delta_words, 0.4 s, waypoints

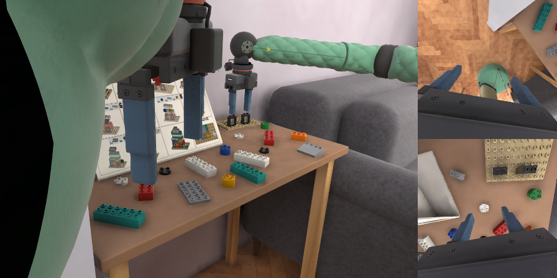R 113 277 1093, 0 100 1, 74 -1 68, 62. L -33 118 309, 1 100 0, 30 0 95, 110. Base. Camera 1113, 1 34 94, 100 -3 0

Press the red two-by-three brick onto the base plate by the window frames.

R left 49 near 143 ccw 18 L right 0 B500500500
